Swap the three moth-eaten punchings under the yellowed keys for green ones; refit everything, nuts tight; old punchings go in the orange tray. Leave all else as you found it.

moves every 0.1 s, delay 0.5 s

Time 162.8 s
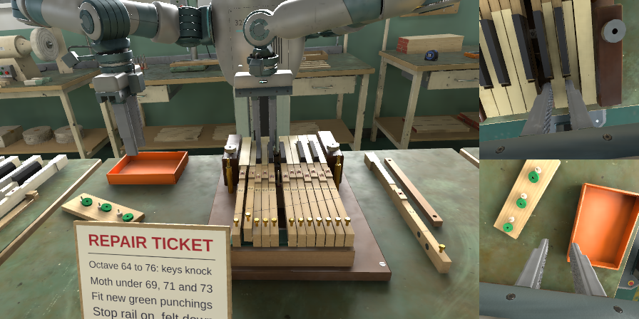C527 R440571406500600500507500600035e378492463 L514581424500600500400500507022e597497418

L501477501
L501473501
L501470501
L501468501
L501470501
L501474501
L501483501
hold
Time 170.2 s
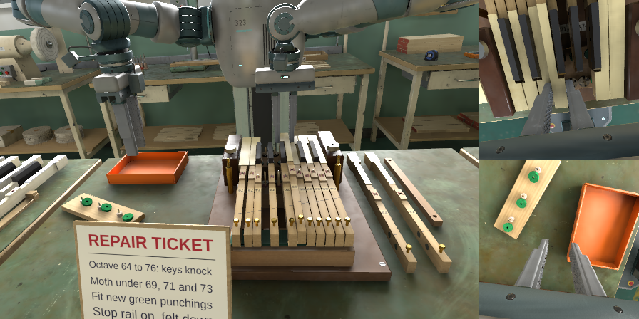C527 R440571406500600500507500600035e378492463 L526577423500600501400500507022e610495422

hold
L501495501
L501497501499500501500
L501498501
hold
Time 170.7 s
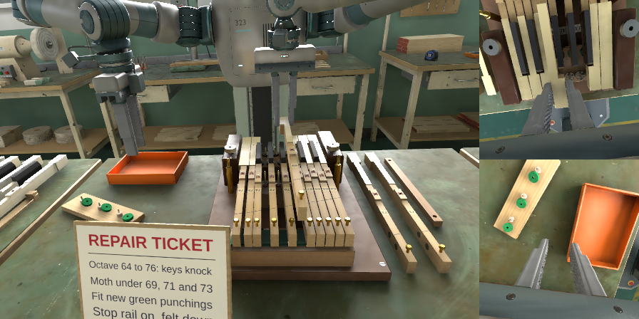C527 R440571406500600500507500600035e378492463 L526566424500600501400500507022e610490423

R501499501500500500493 L503499501
L516499499499500500500
R503499501 L533499497e532501510
R515498504 L555499495e553503519
R531497507 L572499493e569506528
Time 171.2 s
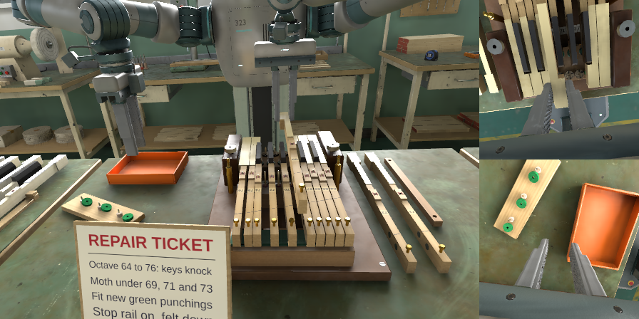C527 R440571406500600500507500600035e378492463 L526565424500600500400500507022e611489424

R551497511 L583500492e578510536
R565496513 L588500492e578513542
R575497516 L589500492e575514547
R580497517 L587500493e570516550
R582497517 L579499494e561514549
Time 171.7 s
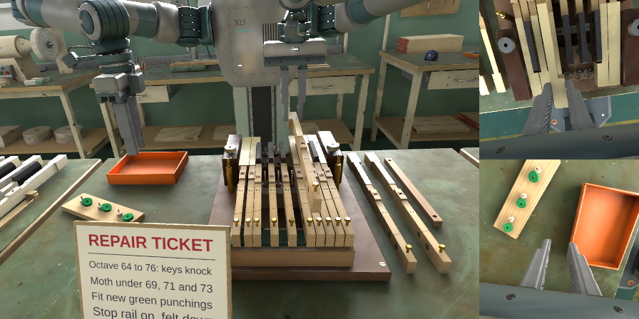C527 R442572406500600500507500600028e379491462 L536565423499600500400499507022e624490429

R582497517 L569499495e549513544
R581497517 L554499496e536511535
R581497518 L539499497e524508525
R581497518 L523499498
R580497518
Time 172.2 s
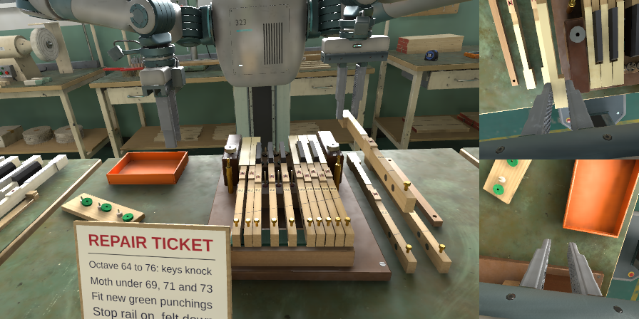C527 R467571412500600500507500600028e395487448 L568565420499600500400499507022e653495448

R579499517
R576501517e570497477
R563510514
R548518511
R529526508 L499498501
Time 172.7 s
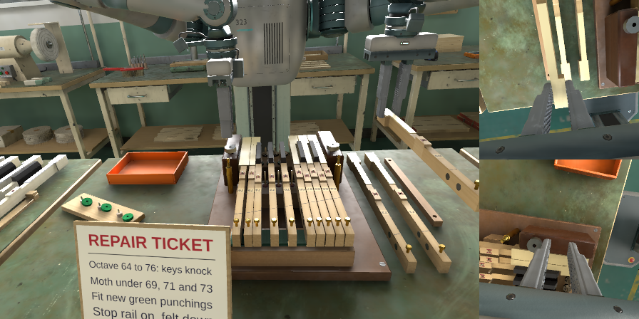C527 R498570419499600500507500600028e420482435 L587565419499600500400499507022e663498458

R514531504
R505533502
R501533502
R500530502
R500527501
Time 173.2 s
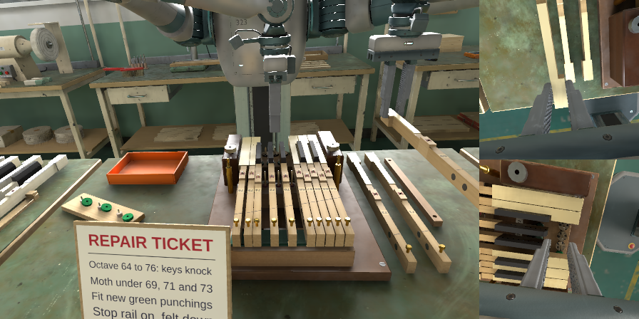C527 R523573425499600500507500600028e443483428 L587565419499600500400499507022e663498458

R499518501
R499510501
hold
hold
hold
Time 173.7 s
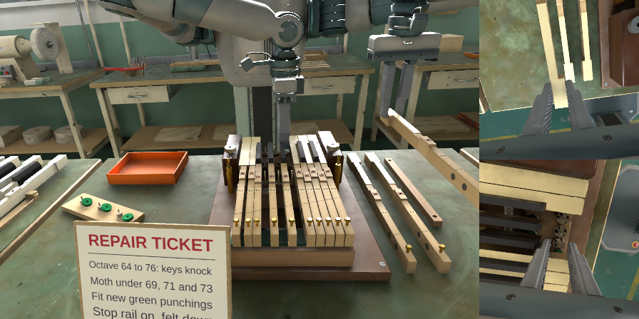C527 R526585426500600500507500600028e445491426 L587565419500600500400500507022e663498458

hold
hold
R498499501 L498498501
R497500501 L497498501
hold
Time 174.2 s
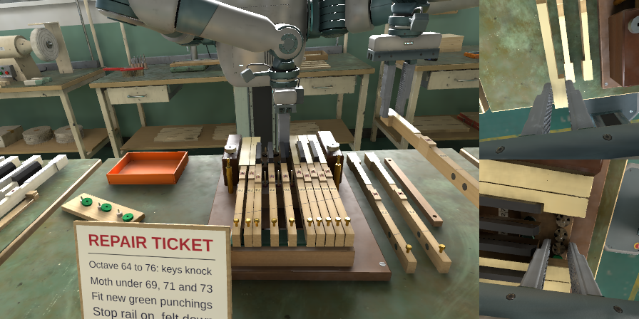C527 R526589426500600500507500600028e446493425 L587565419500600500400500507022e663498458

hold
hold
hold
R499499501500500500489
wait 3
R499499501500500500496
hold
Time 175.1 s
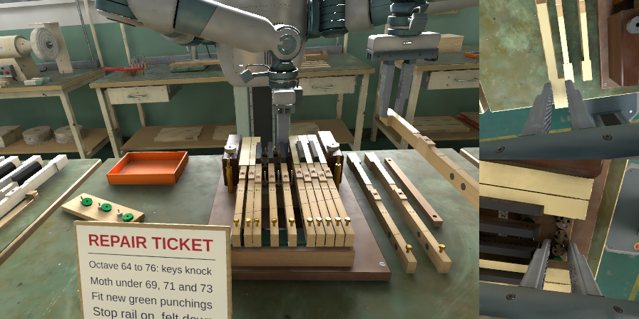C527 R525589426500600500507500600028e445493425 L587565419500600500400500507022e662498458

hold
R500486501
R500473501e498483504
R500460501e496474507
R497455502
R486456503
R470460504
R449470506
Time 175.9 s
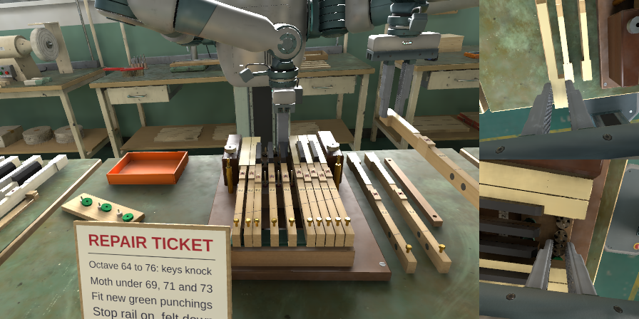C527 R525586426500600500507500600020e445492426 L587565419500600500400500507022e662498458

R432481508e432490524
R420491509e424497529
R415496509500501500500e421502535
R414499509e420506540
R413499509e423509545
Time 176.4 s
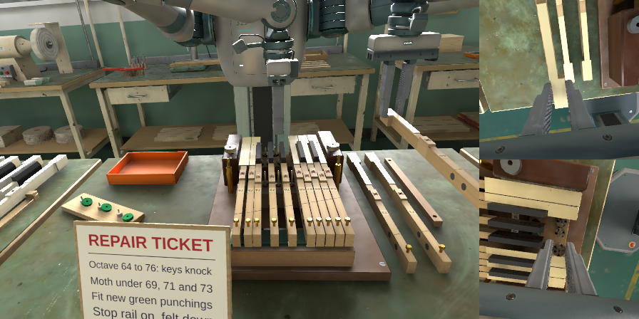C527 R519571426500600500507500600020e436482430 L587565419499600500400499507022e662498458

R413499510e425512550
R413500510e427514555
R413500510e431516560
R413500510e435519564
R413501510e441521566
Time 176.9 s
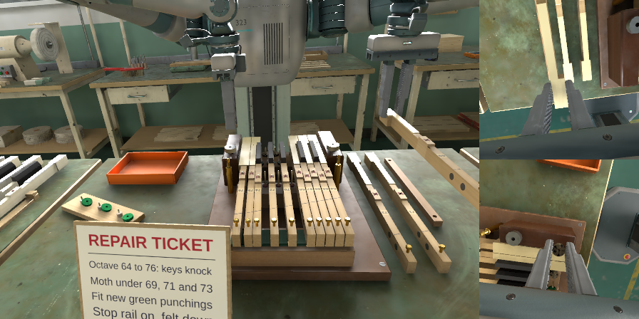C527 R487569428501600500507500600020e405482443 L587565419499600500400499507022e663498458

R415505510e447525566
R423518509e457528558
R434534508e467531547
R455548505e480531527
R473556503e490527511
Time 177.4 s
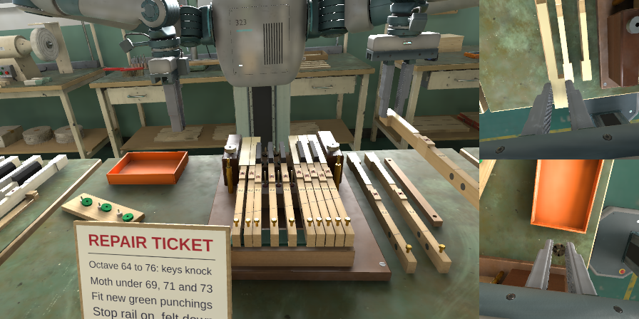C527 R454569430501600500507500600020e377488465 L587565419499600500400499507022e663498458

R488554502
R496549501
R499539501
R500530501
R500519501
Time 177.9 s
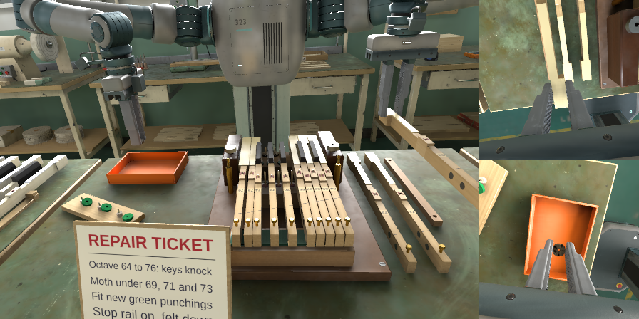C527 R431581431501600500507500600020e364499482 L586565419500600500400500507022e662498458

hold
hold
hold
hold
hold
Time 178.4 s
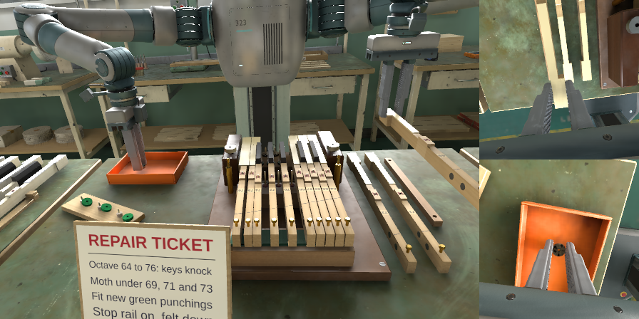C527 R429597431500600500507500600020e364505480 L586565419500600500400500507022e662498458

hold
R501499501
hold
hold
R501499501
hold
hold
R500499501500500500510
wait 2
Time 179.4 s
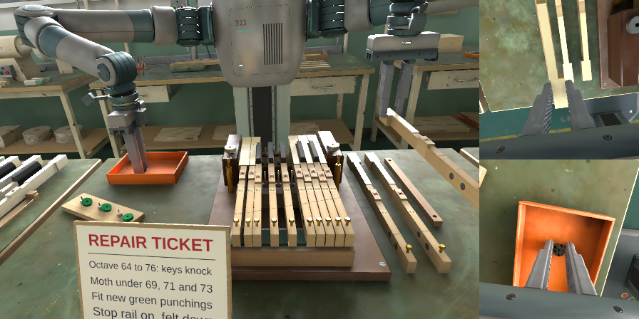C527 R430598431500600500507500600020e364506480 L586565419500600500400500507022e662498458

hold
R500489501
R500471501
R500458494500500502500
R499456483500500505500e511476485
R498465465501501510500e524473463
R496477446502502516500e539472442
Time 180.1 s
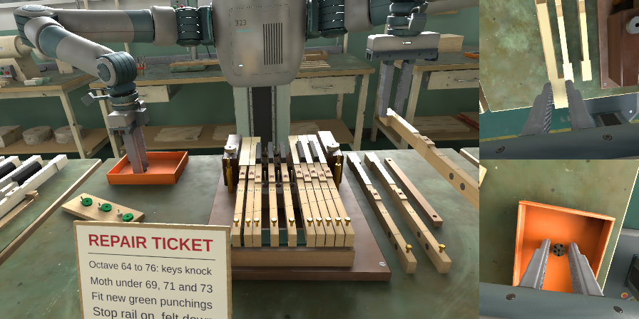C527 R430598431500600500507500600030e364506480 L586565419500600500400500507022e662498458

R495487431503503520500
R494492423503503522500
R495495422502503522500
R495498424502502522500
R495504433502502520500e566501440
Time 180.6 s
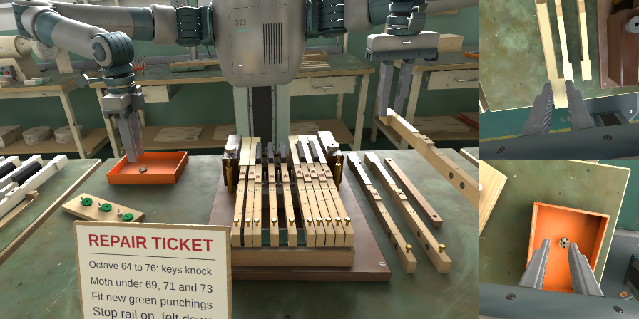C527 R429585425495600500508500600030e369498473 L586565419500600500400500507022e662498458

R496513446501501516500
R495521464500501511500
R492525481
R489526494499500503500
R488524500
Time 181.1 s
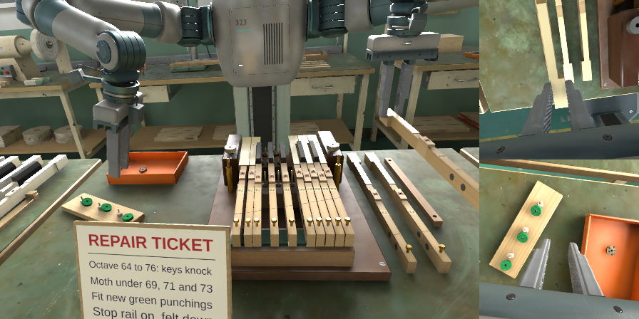C527 R428582396468594505512499599030e393494447 L587565419500600500400500507022e662498458

R490518502
hold
R497505501
hold
R499500501
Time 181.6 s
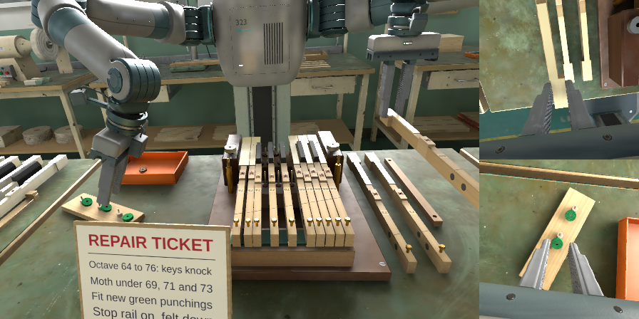C527 R426590385456590506513500599030e402498440 L587565419500600500400500507022e663498458

hold
hold
hold
R500499501500500500486
hold
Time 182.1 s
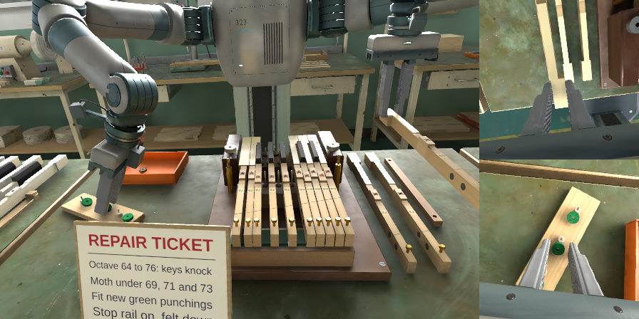C527 R424594385456590505513500599030e402500440 L587565419500600500400500507022e663498458

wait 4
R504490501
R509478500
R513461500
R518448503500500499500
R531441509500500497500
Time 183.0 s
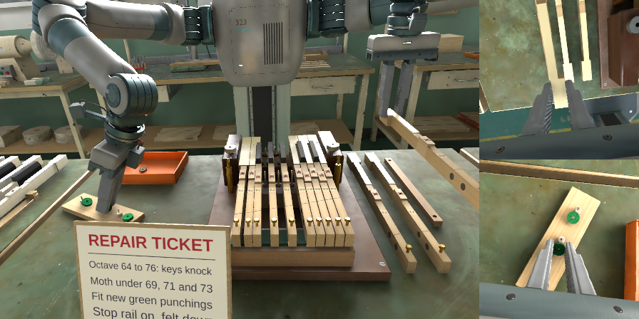C527 R424594385456590505513500599019e402500440 L587565419500600500400500507022e663498458

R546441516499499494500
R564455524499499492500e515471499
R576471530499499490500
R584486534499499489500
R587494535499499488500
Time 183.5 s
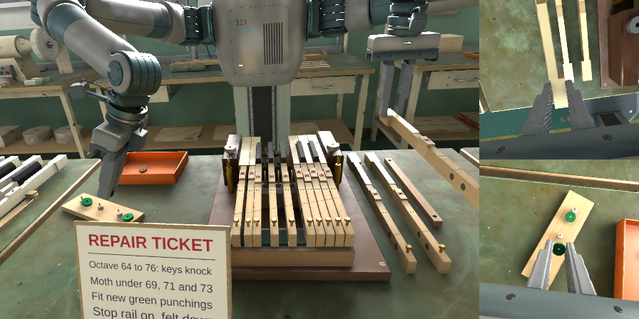C527 R430581385457590505513500599020e403493441 L587565419500600500400500507022e663498458

R588498536499499488500
R589500536499499488500e531499483
R589501537499499488500e536499482
R590501537499498487500e538500482
R590501537499498487500e540502482
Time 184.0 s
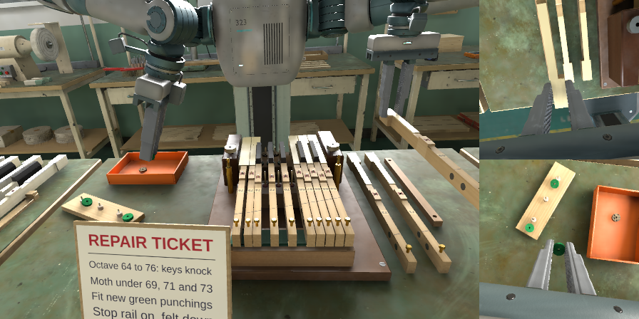C527 R457569396468595503511501599019e409485439 L587565419500600500400500507022e662498458

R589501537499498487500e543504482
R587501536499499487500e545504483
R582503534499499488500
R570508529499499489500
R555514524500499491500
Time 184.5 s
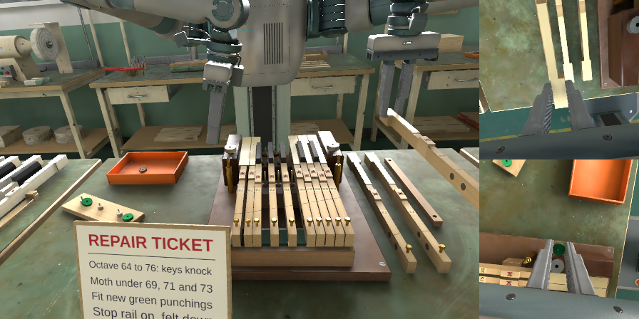C527 R491569410483598501509501600019e423484433 L587565419500600500400500507022e662498458

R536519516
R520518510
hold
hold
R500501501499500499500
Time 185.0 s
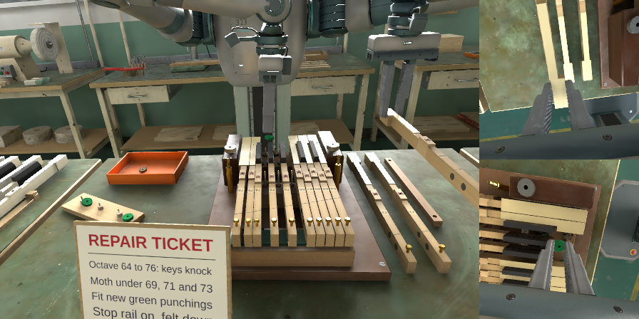C527 R520571423496600500508501600016e439485428 L587565419499600500400499507022e662498458

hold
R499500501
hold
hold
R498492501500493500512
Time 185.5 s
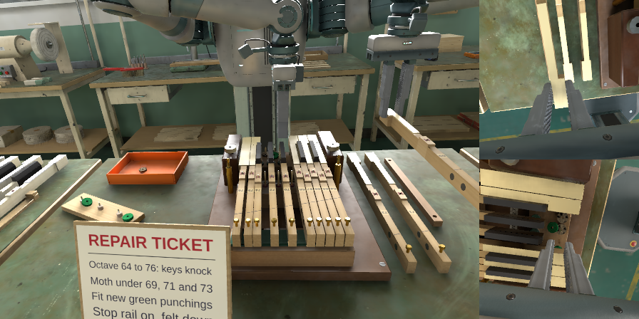C527 R525576426499600500507500600016e443489427 L587565419500600500400500507022e662498458

R497485500500485500500
R495485498500469500500
R493490497500454500500
R491495497500441500500
R491498496500434500500e490513499
R490499496500431500500e491514499
